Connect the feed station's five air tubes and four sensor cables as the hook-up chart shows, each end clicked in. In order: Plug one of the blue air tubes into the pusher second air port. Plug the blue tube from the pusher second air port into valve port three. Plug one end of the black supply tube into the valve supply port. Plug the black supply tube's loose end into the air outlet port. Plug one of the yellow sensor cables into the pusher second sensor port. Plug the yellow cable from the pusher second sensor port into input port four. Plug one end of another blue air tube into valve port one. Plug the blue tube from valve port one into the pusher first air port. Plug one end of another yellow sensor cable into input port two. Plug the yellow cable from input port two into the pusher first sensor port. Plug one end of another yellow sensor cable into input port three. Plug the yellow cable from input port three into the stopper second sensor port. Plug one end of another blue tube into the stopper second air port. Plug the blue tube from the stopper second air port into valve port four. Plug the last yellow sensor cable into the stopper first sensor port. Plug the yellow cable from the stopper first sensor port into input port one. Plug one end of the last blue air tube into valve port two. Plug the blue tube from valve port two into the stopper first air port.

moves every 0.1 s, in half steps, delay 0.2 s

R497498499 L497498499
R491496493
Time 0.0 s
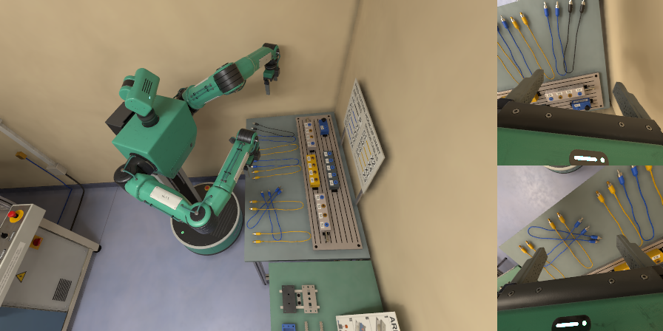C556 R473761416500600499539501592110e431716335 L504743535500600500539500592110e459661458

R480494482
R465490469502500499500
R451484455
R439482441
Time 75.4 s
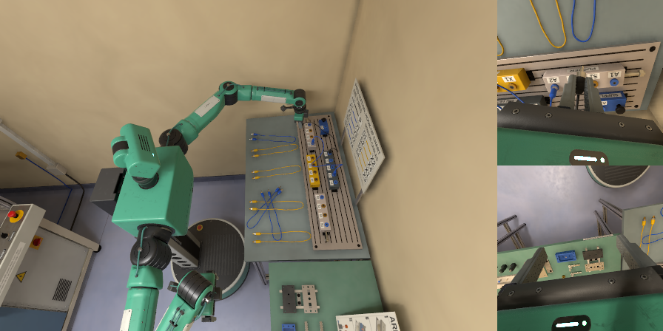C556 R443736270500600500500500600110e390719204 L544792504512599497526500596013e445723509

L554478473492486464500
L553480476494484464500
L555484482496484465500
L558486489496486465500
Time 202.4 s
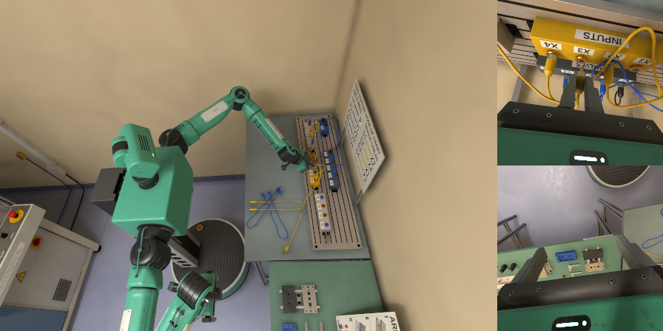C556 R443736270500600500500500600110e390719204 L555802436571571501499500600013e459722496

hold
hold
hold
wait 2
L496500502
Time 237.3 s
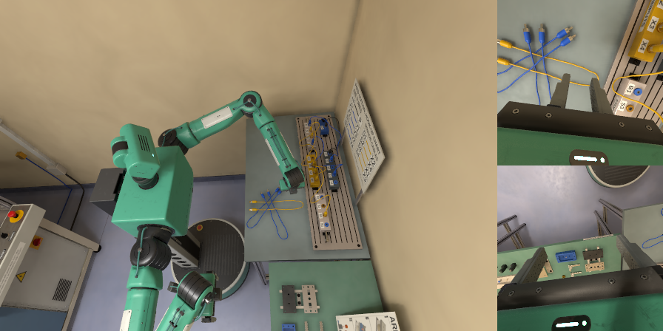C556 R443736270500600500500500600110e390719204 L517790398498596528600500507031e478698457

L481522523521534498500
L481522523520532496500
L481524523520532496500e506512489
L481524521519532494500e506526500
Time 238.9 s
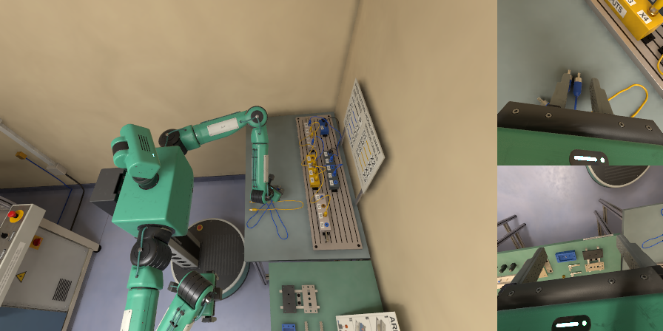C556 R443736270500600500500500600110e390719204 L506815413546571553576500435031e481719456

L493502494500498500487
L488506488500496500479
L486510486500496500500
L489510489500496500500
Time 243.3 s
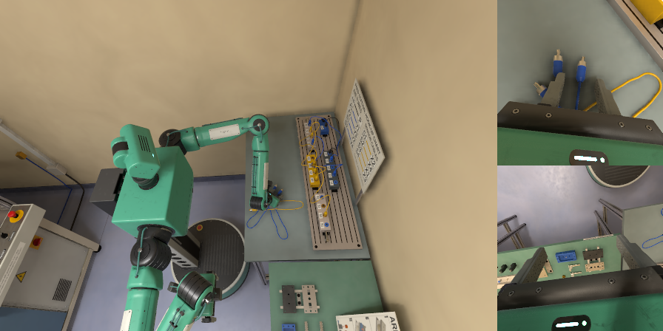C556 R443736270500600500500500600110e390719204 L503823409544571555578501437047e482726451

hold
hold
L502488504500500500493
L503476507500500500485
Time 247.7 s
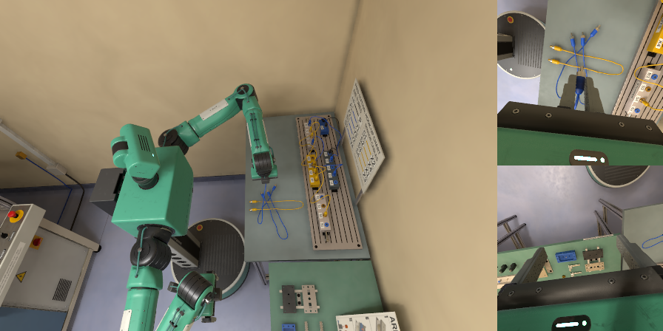C556 R443736270500600500500500600110e390719204 L488758394499599511599500511013e469703479

L488426496475470493500
L494426502475472493500
L497426508475472493500e464476539
L498426510476470490500e463478537
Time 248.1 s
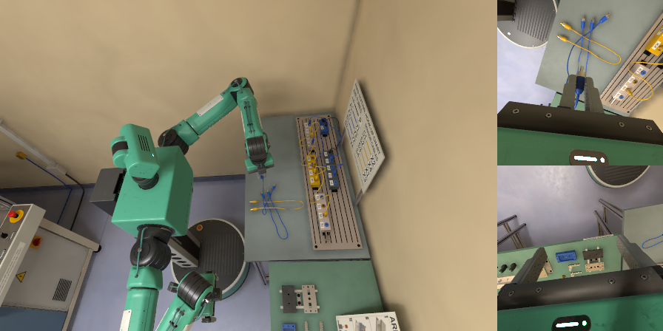C556 R443736270500600500500500600110e390719204 L485744393502600495595499530013e465700485

L500426511478470488500e464482534
L500426511478472488500e465484532
L500426511479472487500
L499426509479470487500
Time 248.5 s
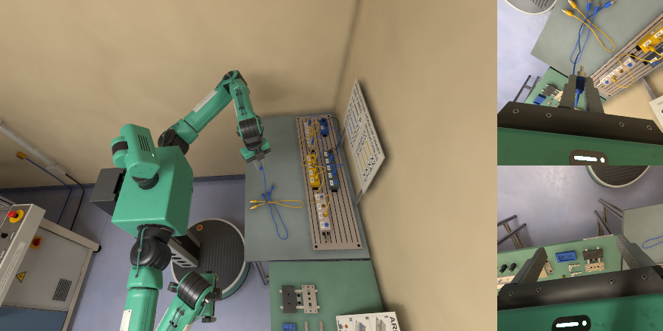C556 R443736270500600500500500600110e390719204 L486728394512597479587500550013e458696493

L499426509481470484500
L500424511482472482500
L498424512482472482500
L498426512483470481500e469472515
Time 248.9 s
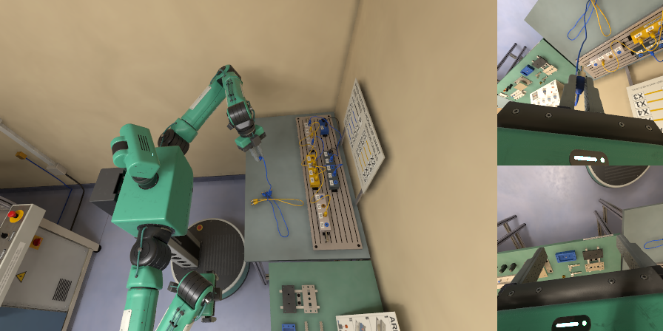C556 R443736270500600500500500600110e390719204 L486713396528591470574500568013e451692498

L500426515485470480500e469470513
L503424523485472478500e467474514
L504424535486472477500
L506426547486472477500
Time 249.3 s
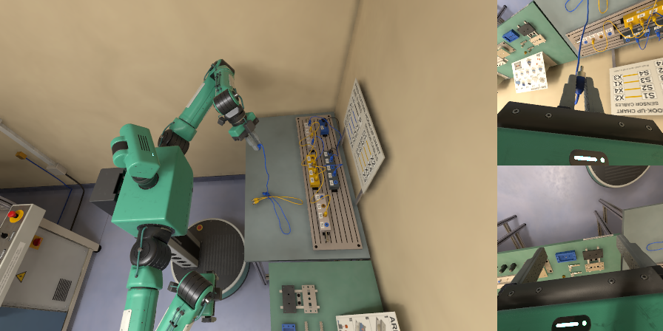C556 R443736270500600500500500600110e390719204 L486697399547582468557500582013e444686501

L508426557489470479500
L509428563491472478500
L509436563493474479500
L509446563495478483500
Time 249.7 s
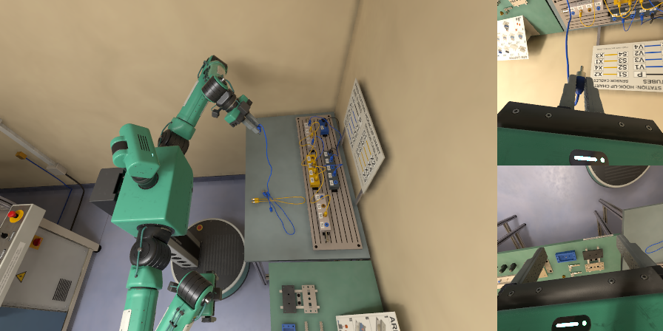C556 R443736270500600500500500600110e390719204 L488681409566570473539500592013e437683505

L508462562497484488500e468508522
L507474560498490490500e467514525
L507486558
L506494556
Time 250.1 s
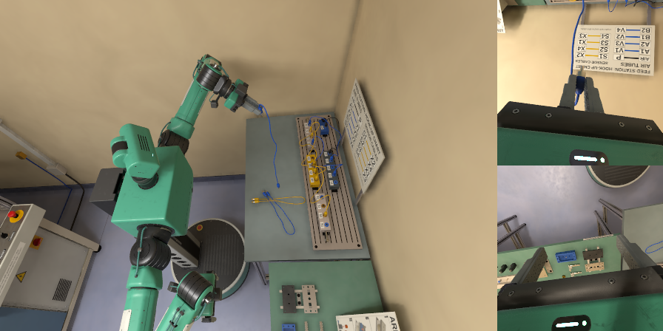C556 R443736270500600500500500600110e390719204 L491671424577561481525500597013e428684512

L508498555
L508500555
L505500550
L504498542
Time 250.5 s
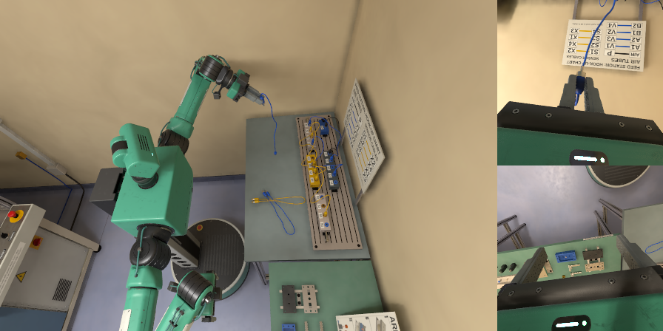C556 R443736270500600500500500600110e390718204 L493671435577560481524500597013e422690517

L501498530
L501498519
L499498509
hold
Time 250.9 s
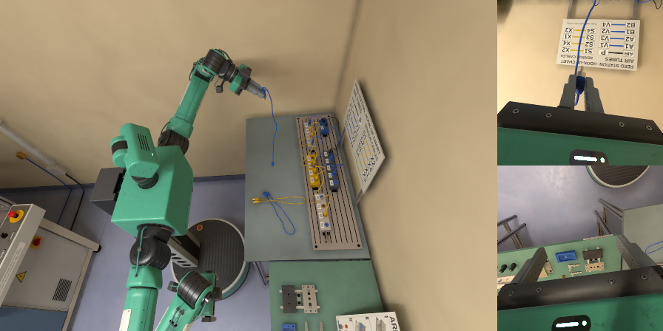C556 R443736270500600500500500600110e390718204 L494671442577560481524500597013e420693519

hold
hold
hold
L495498498
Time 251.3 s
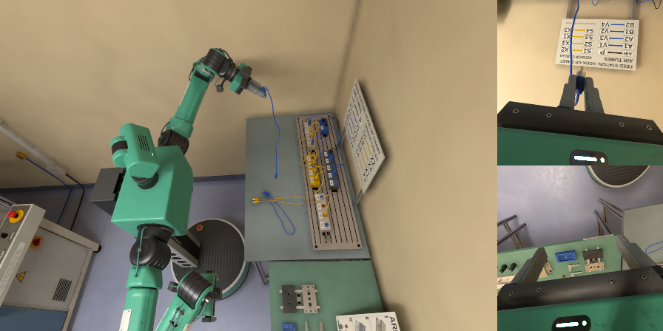C556 R443736270500600500500500600110e390718204 L494671443578560481524500597013e419694519

hold
hold
hold
hold
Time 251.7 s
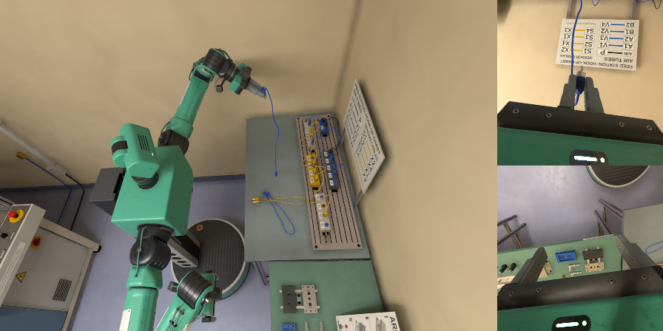C556 R443736270500600500500500600110e390718204 L494671442578560481524499597013e419694519

hold
hold
hold
hold
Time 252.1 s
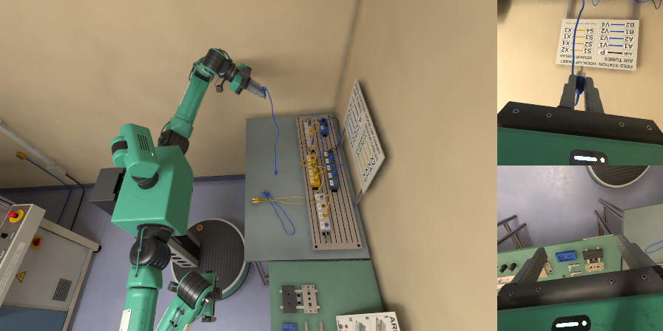C556 R443736270500600500500500600110e390718204 L494671442578560481524499597013e419694519

hold
hold
hold
hold
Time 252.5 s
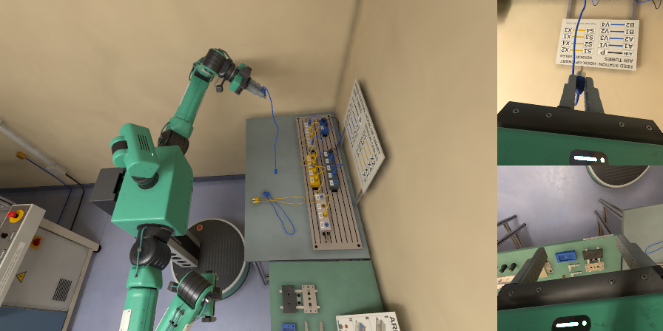C556 R443736270500600500500500600110e390718204 L494671442578560481524499597013e419694519

hold
hold
hold
hold
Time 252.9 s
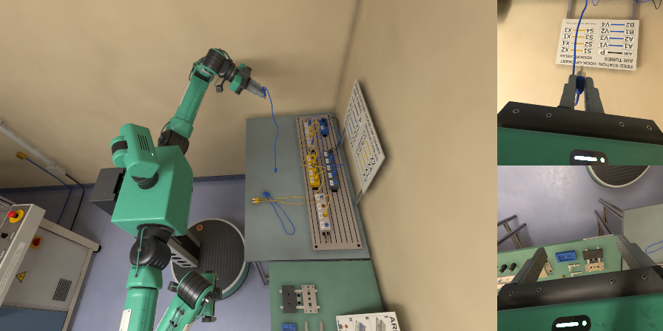C556 R443736270500600500500500600110e390718204 L494671442578560481524499597013e419694519

hold
hold
hold
hold
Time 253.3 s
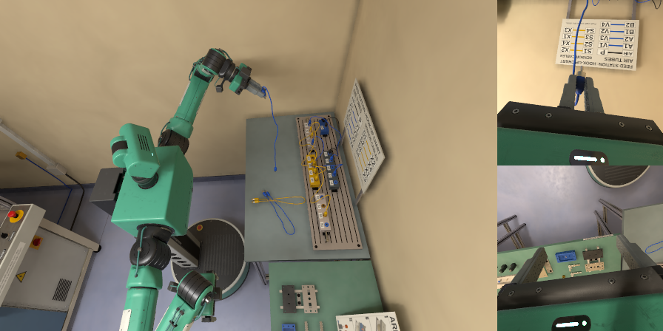C556 R443736270500600500500500600110e390718204 L494671442578560481524500597013e419694519

hold
hold
hold
hold
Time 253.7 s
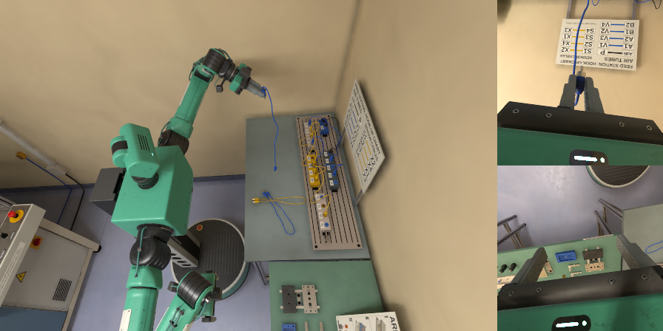C556 R443736270500600500500500600110e390718204 L494671442578560481524500597013e419694519

hold
hold
hold
hold
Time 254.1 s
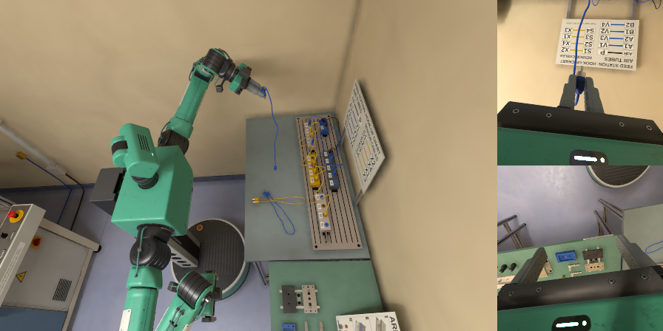C556 R443736270500600500500500600110e390718204 L494671442578560481524500597013e419694519

hold
hold
hold
hold
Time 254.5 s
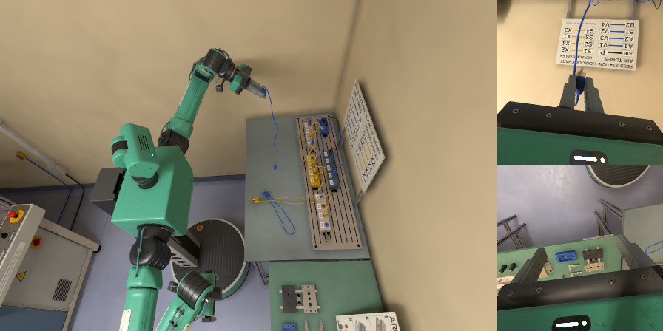C556 R443736270500600500500500600110e390718204 L494671442578560481524500597013e419694519

hold
hold
hold
hold
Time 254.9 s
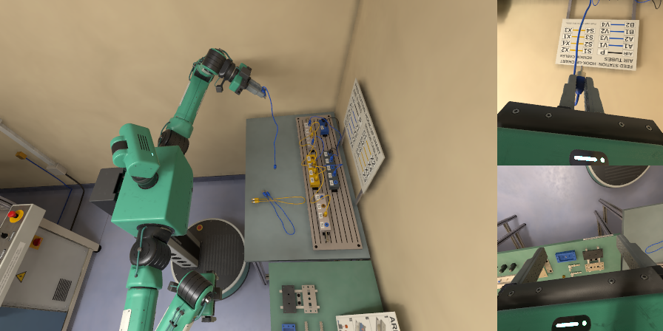C556 R443736270500600500500500600110e390718204 L494671442578560481524500597013e419694519

hold
hold
hold
hold
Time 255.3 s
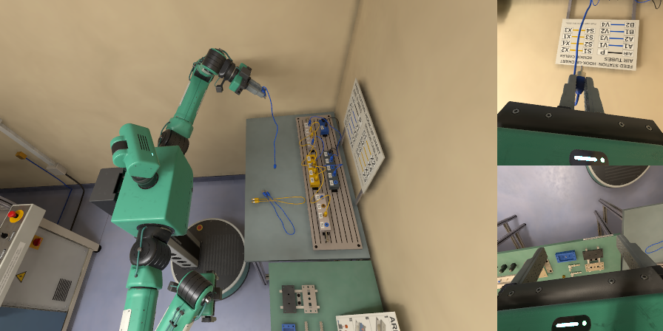C556 R443736270500600500500500600110e390718204 L494671442578560481524500597013e419694519

hold
hold
hold
hold
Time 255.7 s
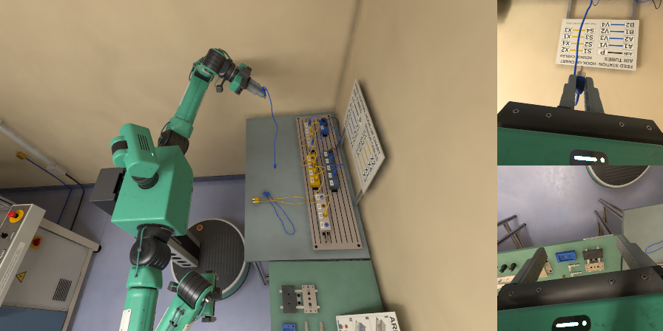C556 R443736270500600500500500600110e390718204 L494671442578560481524500597013e419694519

hold
hold
hold
hold
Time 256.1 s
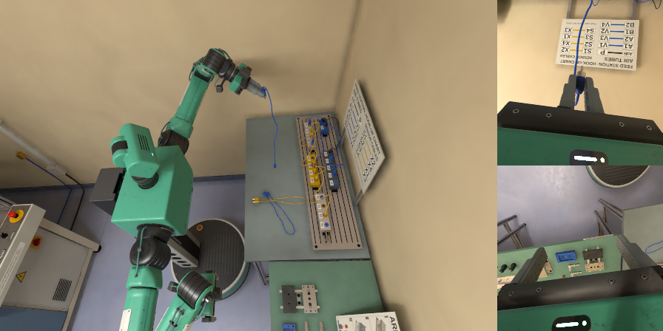C556 R443736270500600500500500600110e390718204 L494671442578560481524500597013e419694519

hold
hold
hold
L499514498
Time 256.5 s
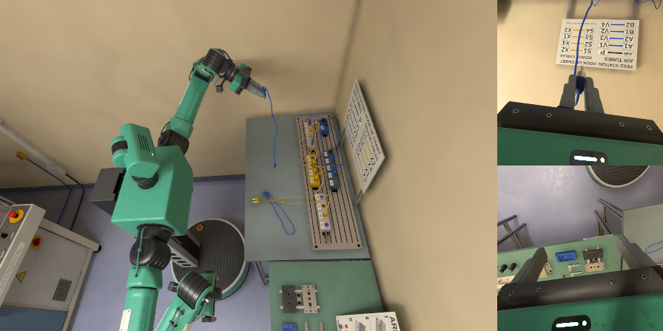C556 R443736270500600500500500600110e390718204 L494671442578560481524500597013e419694519

L502532495499500503500
L507556491e492518508
L512574486502500504500e492518508
L513590484502500504500
